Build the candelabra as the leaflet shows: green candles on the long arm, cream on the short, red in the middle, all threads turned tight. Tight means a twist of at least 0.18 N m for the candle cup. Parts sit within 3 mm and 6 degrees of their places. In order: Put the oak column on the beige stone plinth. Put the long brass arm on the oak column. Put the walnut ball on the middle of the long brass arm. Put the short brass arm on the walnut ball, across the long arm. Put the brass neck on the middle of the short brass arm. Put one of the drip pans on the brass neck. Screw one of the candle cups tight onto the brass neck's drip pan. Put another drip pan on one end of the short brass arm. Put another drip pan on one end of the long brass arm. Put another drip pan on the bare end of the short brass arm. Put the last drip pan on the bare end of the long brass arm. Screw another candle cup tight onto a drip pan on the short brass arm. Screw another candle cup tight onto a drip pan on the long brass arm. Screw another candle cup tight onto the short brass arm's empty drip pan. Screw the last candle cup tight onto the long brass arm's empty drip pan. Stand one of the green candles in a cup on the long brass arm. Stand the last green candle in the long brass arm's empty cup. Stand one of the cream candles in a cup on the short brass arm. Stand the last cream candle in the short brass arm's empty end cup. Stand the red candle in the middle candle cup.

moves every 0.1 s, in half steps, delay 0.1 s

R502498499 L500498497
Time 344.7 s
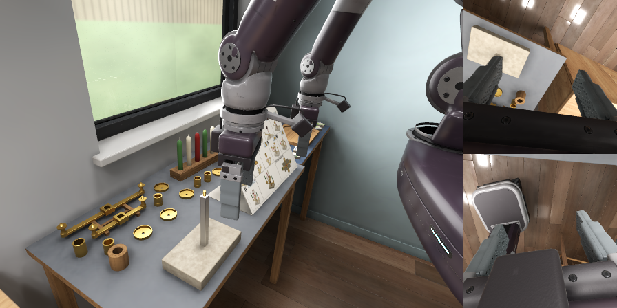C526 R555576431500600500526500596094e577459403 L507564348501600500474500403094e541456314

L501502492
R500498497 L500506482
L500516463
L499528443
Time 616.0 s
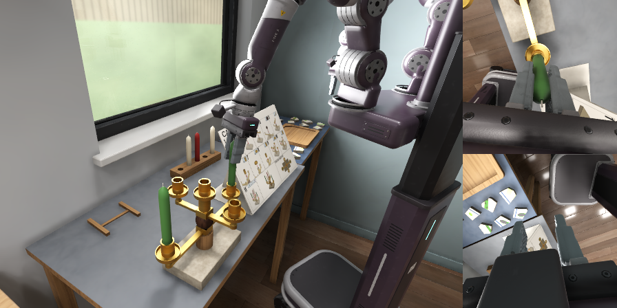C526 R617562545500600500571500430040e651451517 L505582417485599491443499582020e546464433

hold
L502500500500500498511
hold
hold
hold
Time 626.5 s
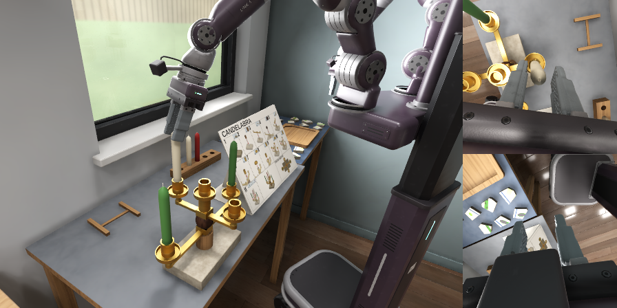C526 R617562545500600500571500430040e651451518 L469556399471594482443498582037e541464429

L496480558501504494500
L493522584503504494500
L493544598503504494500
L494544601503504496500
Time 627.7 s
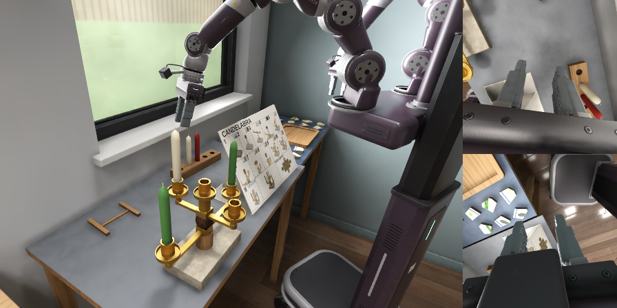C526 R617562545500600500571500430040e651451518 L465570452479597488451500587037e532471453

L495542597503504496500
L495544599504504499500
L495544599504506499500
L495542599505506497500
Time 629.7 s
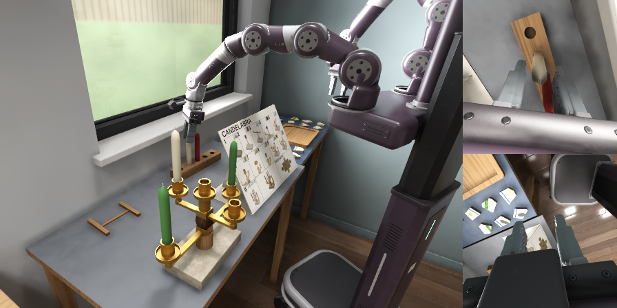C526 R617562545500600500571500430040e651451517 L462606499485599493458500591037e521508480

L502532500
L504520499
L504508499
L502502500502500500500
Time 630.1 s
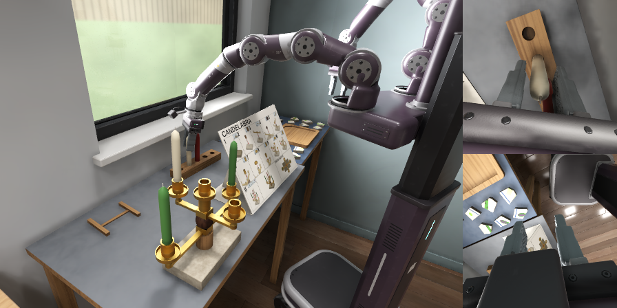C526 R617562545500600500571500430040e651451517 L462614499485599493458500591037e520514480

hold
hold
hold
L502498498500500500463
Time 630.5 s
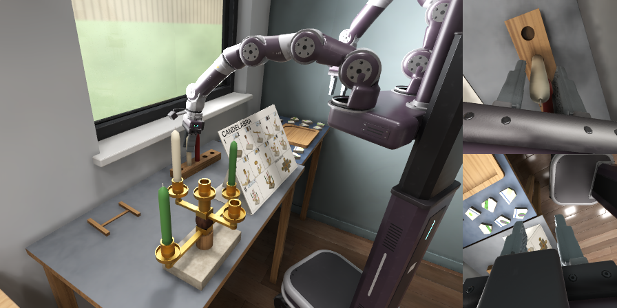C526 R617562545500600500571500430040e651451517 L462614499485599493458499591037e520515480

hold
hold
hold
L504488501
L504474501
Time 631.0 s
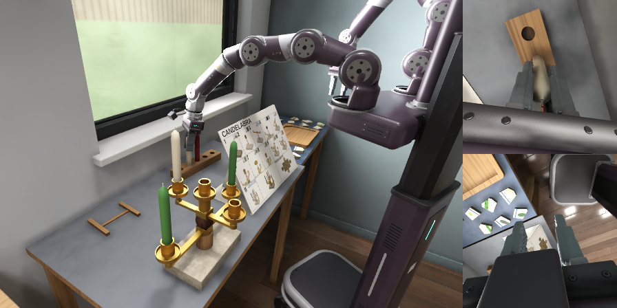C526 R617562545500600500571500430040e651451517 L462614499485599493458500591020e520515480

L505448497
L505420493
L510410477500498500500
L519420453500494500500
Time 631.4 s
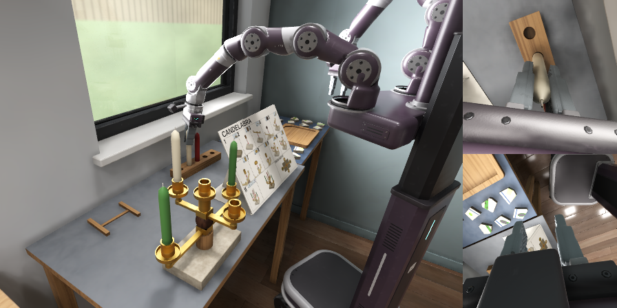C526 R617562545500600500571500430040e651451517 L462605499484599494458499591020e521506479

L529434428498490498500
L536446411498488498500
L538454403498488498500
L538456399500488498500
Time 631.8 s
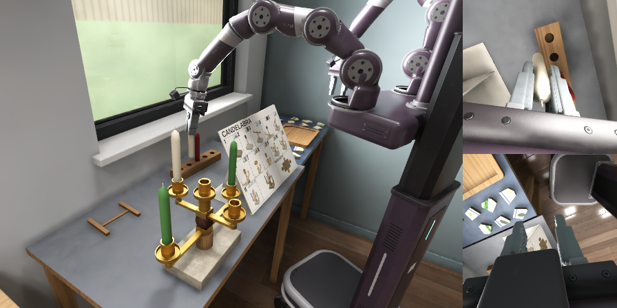C526 R617562545500600500571500430040e651451517 L467591485485599493453499588020e525488472

L541454398500486498500
L541454398498486498500
L540456399498488498500
L540456399498488500500
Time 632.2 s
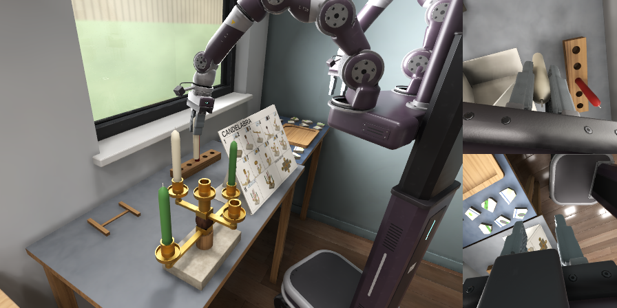C526 R617562545500600500571500430040e651451518 L474582465486599492445499583020e531476460

L541456398498486500500
L541454398498486498500
L540454399498488498500
L540454399498488500500
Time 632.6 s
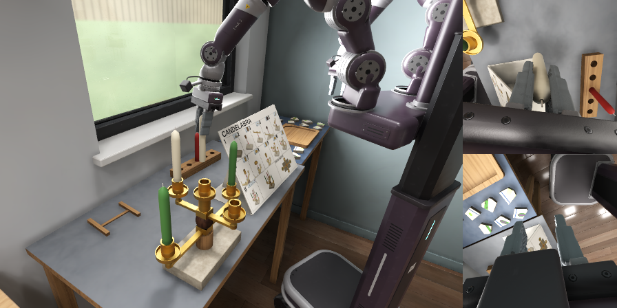C526 R617562545500600500571500430040e651451518 L482573444487599491437499578020e538466448

L540454399498486500500
L540456399498486498500
L541460398498486498500
L541464396498486500500
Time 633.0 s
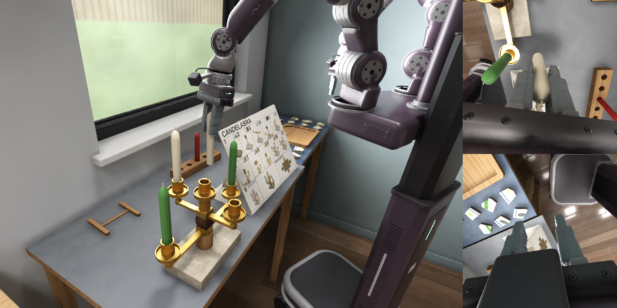C526 R617562545500600500571500429040e651451518 L489564423488599490431499572020e546460439

L541470396498486500500
L541478396498488500500
L541486394498488500500
L544492392498486500500
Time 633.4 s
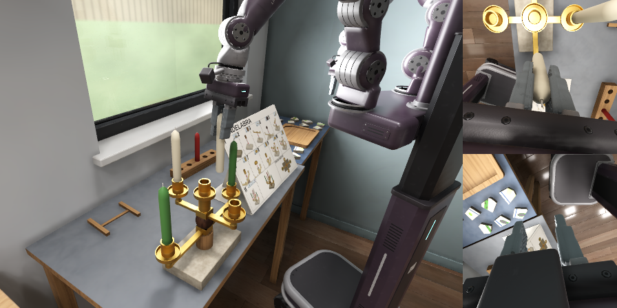C526 R617562545500600500571500430040e651451518 L497558402489599488424499565020e552457430

L540500399498488500500
L536512413498490500500
L525514439498492500500
L513506470
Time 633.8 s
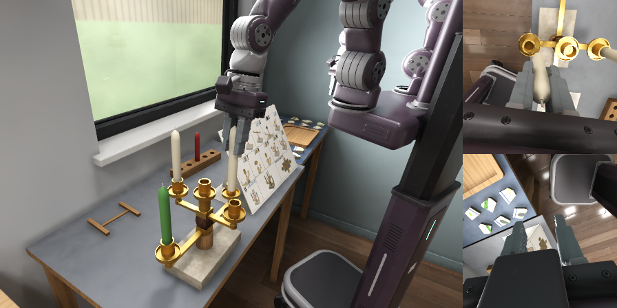C526 R617562545500600500571500430040e651451518 L505559381490599488419499559020e554459421

hold
hold
hold
hold
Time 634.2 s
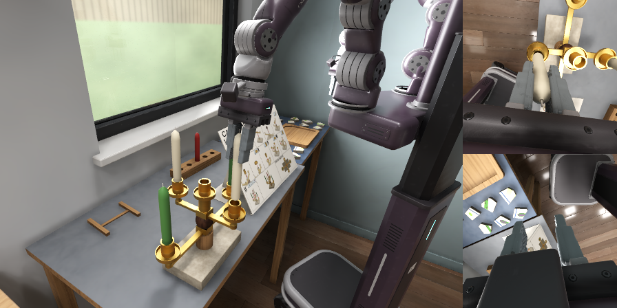C526 R617562545500600500571500430040e651451518 L506560377490599487418500557020e555460419

L502508500
L502516502500500502500
L502520502
L502518502
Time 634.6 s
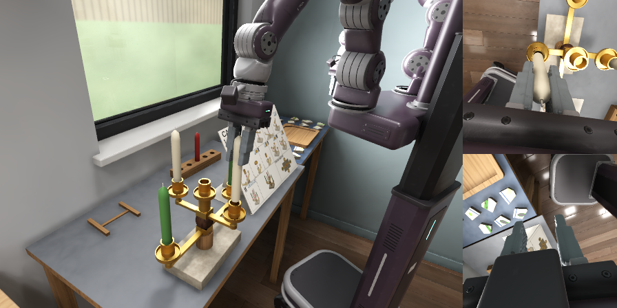C526 R617562545500600500571500430040e651451518 L506562377490599487418499557020e554460418

L504522501
L502526502
L502520502
L502510502
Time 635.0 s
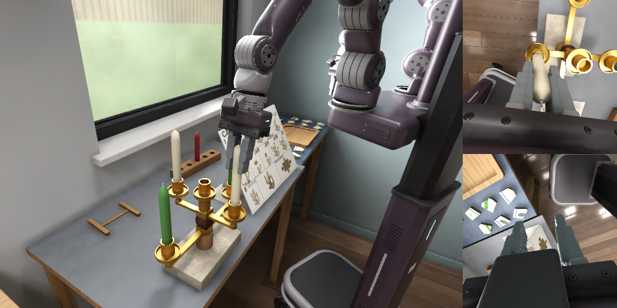C526 R617562545500600500571500430040e651451518 L506567377489598486418499557020e552463417

L502504500
hold
hold
L502500502
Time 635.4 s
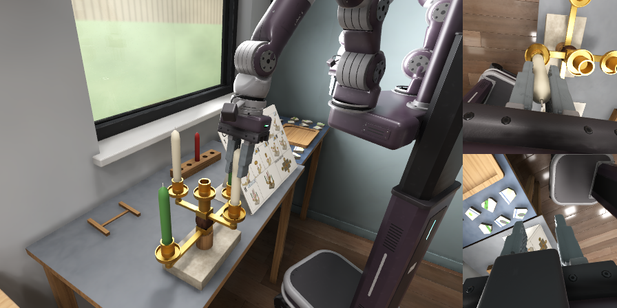C526 R617562545500600500571500430040e651451518 L506569377489598486418499557020e552464416

L502500502500500500511
hold
hold
hold
